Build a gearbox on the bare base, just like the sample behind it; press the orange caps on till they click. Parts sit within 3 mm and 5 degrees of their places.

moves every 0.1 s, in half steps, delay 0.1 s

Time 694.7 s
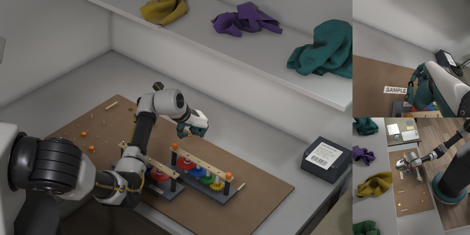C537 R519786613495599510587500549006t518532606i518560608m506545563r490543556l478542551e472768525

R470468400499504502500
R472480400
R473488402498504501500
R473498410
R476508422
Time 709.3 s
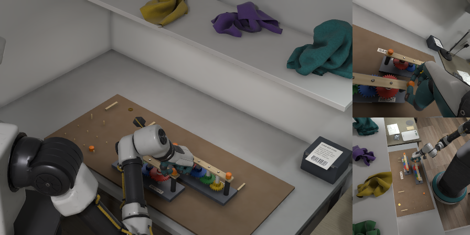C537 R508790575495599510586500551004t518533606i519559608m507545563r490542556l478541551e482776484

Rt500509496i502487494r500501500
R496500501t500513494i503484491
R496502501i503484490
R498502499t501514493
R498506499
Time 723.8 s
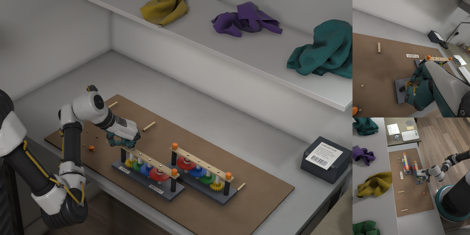C537 R469792606498599511598500522005t517531606i519559607m507544567r490542559l478540554e435776522

hold
hold
Ri500499500m500500501r500500501
Ri500499500m500500501r500500501
Rt500498500i500502500m500500499r500500499
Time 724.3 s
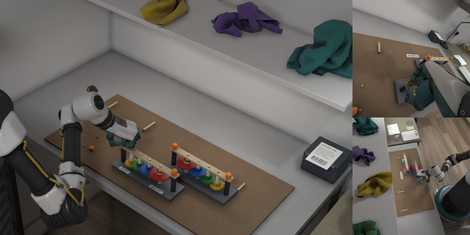C537 R469792607498599511598500522005t517531606i519559608m507544567r490542560l478540554e435776522

Rt500495502i500504500m500500499r500500499
Rt499493500i499509499m500500501r500500501l500500501
Rt500496500i499507500m500500504l500500502
Rm500500506r500500502
Rr500500502l500500502
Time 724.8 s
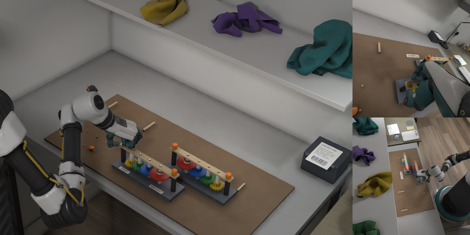C537 R469792607498599511598500522016t517525607i518568607m507544571r490542561l478540556e435776522

Rm499500503r500500502
R497496499r500500502l500500502
R494488502500498500500m500500501r500500502
R483468507500494500500
R466460519500488500500m500500501r500499501l501500501
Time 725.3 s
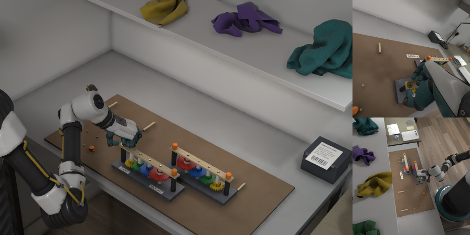C537 R468789607497599511597500524016t517525607i518568608m506544574r490542564l478540558e435776524

R440480536500478500500r500499501
R423510548500472500500
R421532548500470500500r500499501l500499501
R427544542500474500500
R440546536500478500500
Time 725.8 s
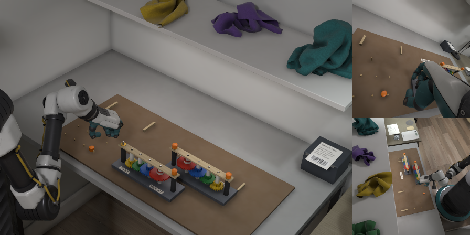C537 R450793618495599510589500545016t517525607i518568608m506544574r490540565l478539559e410785536

R452542528500482500500l501500500
R463536522500486500500
R473528515502490499500
R485512507
hold
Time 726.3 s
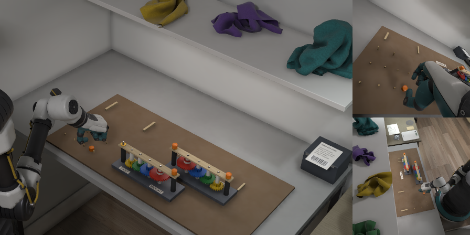C537 R442802624494599509583500555016t517525607i518568608m506544574r490540566l479539559e398787537

hold
R497498499
R497504499
R495518497
R495530497
R495534497
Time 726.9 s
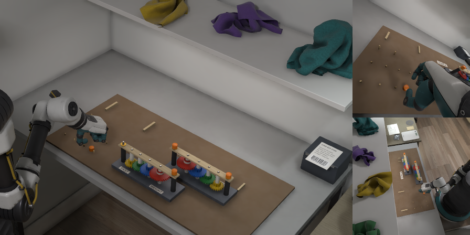C537 R441804623494599509583500555016t517525607i518568608m506544574r490540566l479539559e397787535

R497530499500500500500
R499524498
R500516500
hold
hold
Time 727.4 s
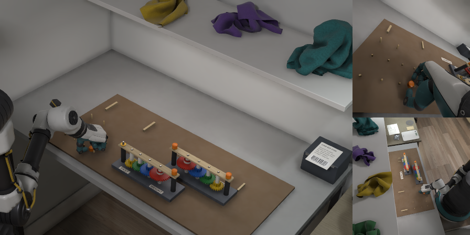C537 R441812623494599509583500555016t517525607i518568608m506544574r490540566l479539559e397787533

hold
R497496499t500505500i500495500
hold
Ri500495500
Rt500502500i500495500
Rt500502500i501495500
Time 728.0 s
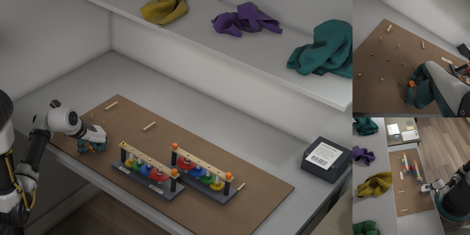C537 R441812623494599509583500555009t517530607i518563608m506543574r490540566l479539559e397787533

Rt500502500i501495500
Rt500499499i500499499
Rt500503498i500496498m500500499r500500499l500500499
Rt501507496i501493496m500500497r500500497l500500497
Rt501509496i501492496
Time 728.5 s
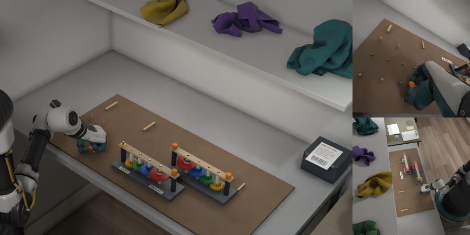C537 R441812623494599509583500555005t517531606i518559608m506543574r490540565l479539559e397787533

Rm500500497r500500497l501500497
Rt501509497i502490496m500500497r500500497
Rm500500497l501501498
Rt501508496i502490495m500500497r500500497l500500498
hold
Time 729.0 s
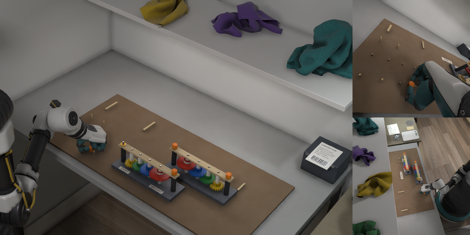C537 R441812623494599509583500555004t518532607i519559608m506544569r490540560l479540555e397787533

R497492499m500500497r500501497l500500498
R499480498
R505464496500502500500m500500497l500501498
R517454488500508500500
R529444480500512500500m500501498r499501499l500501499
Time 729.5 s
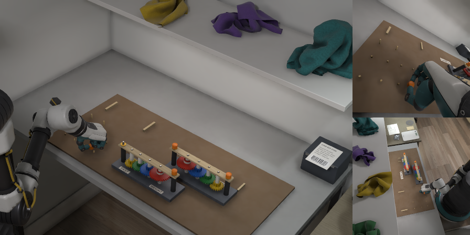C537 R442807623494599510584500554004t518532607i518559608m506544564r490541557l479540552e399787534

R543438472500518500500
R554432466498522501500
R561432462498524501500r500502499l500501500
R563436461500524500500
R560448464500524500500
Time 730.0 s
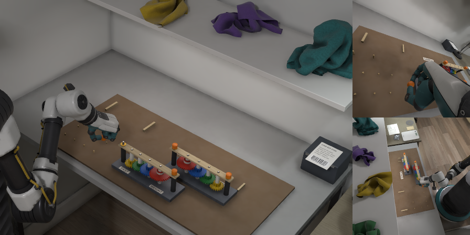C537 R456791614495599510593500538005t518532607i518559608m506545563r490543556l478541551e421782532

R552460467499522498500
R543472472497518499500
R531482480498512501500
R516490491500506500500
hold
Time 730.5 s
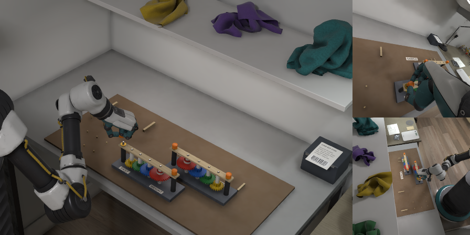C537 R468783607497599510597500522005t518532607i518559608m506545563r490543556l478542551e439774525

hold
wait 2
R498498501
hold
hold
R496498501
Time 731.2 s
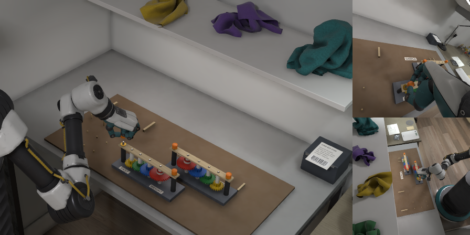C537 R469783607497599511597500522005t518532607i518559608m506545563r490543556l478542551e439774525

R496502501
R498506501
R499508498
R499508498
R497508499
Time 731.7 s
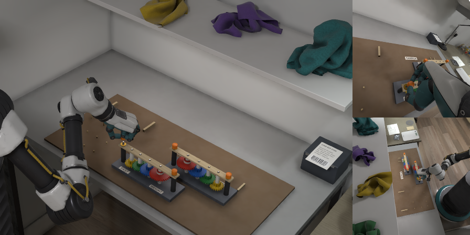C537 R469785607497599511597500522005t518532607i518559608m506545563r490543556l478542551e438774524

R498510501
R498510501
R498508501
R496508499
R496506499
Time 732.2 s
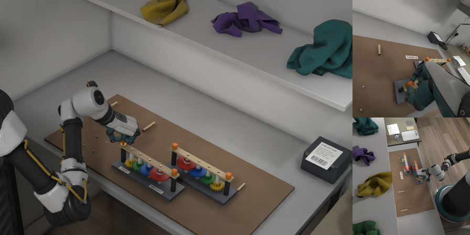C537 R469789607497599511597500522005t518532607i518559608m506545563r490543556l478542551e436775523

R498506501
R498506501
hold
hold
hold
R498500501t501510495i502488493
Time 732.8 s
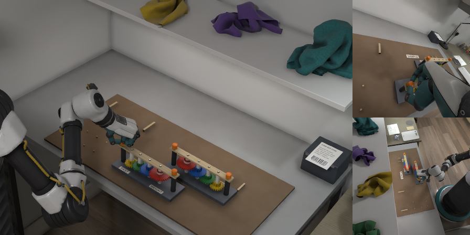C537 R469790607497599511597500522005t518532606i518559608m506545563r490543556l478542551e436776523

Rt502514493i503485490
R497502499
R497506499
R497508499
R498510501
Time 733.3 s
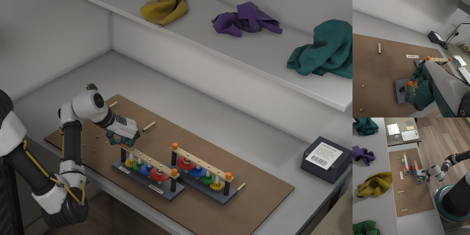C537 R469790607498599511597500522005t518533606i519559608m506545563r490543556l478542551e435776523

R498510501
R498510501
hold
hold
R498504501
R498498501
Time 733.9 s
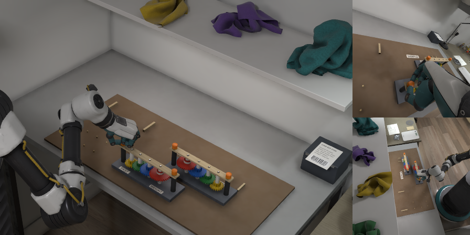C537 R469791607498599511597500522005t518533606i519559607m506545563r490543556l478542551e435776523

R498496501
hold
R498494501
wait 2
Rt501508497i501492496
Rt500500499i500499500
Rt500498500i500502500
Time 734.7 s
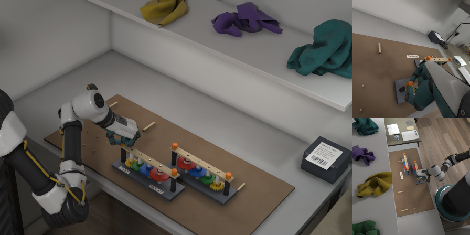C537 R469790607497599511597500522005t518532607i519559608m506545563r490543556l478542551e436776523

Rt500495501i500504500
Rt499490499i499512499m500499503r500499502l500499501
Rt498486500i498515499m500500506r500500504l500500503
Rt499492501i498510500m500500506r500499504l500499503
Rt500498500i499504500m500500506r500497504l501498506
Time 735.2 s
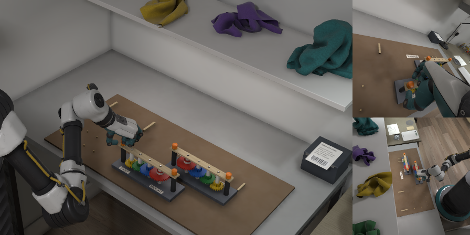C537 R469790607497599511597500522026t516518607i517574607m506544568r490543559l478541554e436776523

Rm500499505r500497504
Rr500499504l500500503
Rm500500502r500501503l500500502
Rr500500502
R491486505500498500500m500500501r500500502
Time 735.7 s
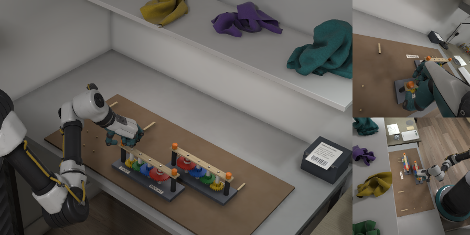C537 R469790607497599511597500522025t517519607i517575608m506544574r490541565l478539559e436776523

R483468514500492500500
R470456531500486500500l501500500
R456454547500478500500
R445458559500472500500
R443466560500470500500
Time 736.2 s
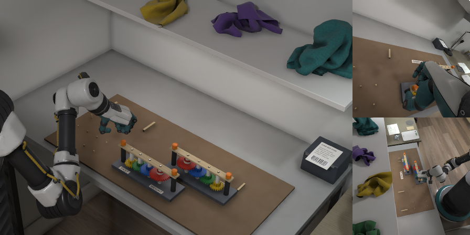C537 R460781616496599510593500537025t517519607i517575608m506543574r490540566l479539559e426780538

R447474557500472500500
R452478549500476500500
R459482542500478500500
R467486534502482499500
R476492522502488499500
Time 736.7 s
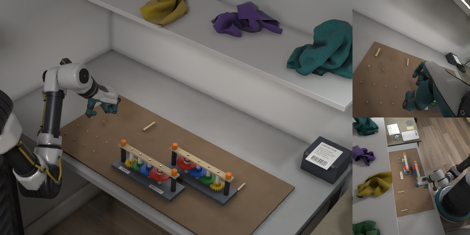C537 R449776629494599509583500557025t517519607i517575608m506543574r490540566l479539559e412781554

hold
R496496501
hold
R497496499
hold
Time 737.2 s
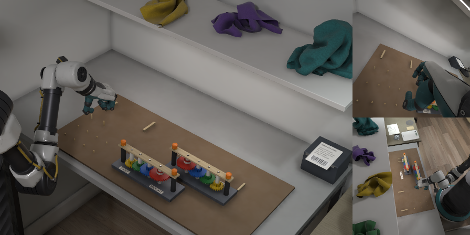C537 R448776631493599509581500558025t517519607i517575608m506543574r490540566l479539559e411780555

hold
hold
hold
hold
hold
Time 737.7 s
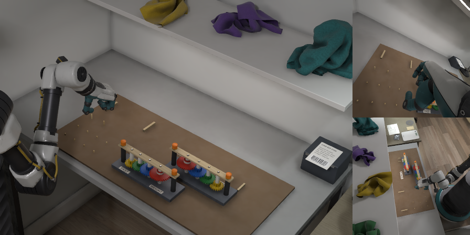C537 R448776631493599509581500558025t517519607i517575608m506543574r490540566l479539559e411780555

done
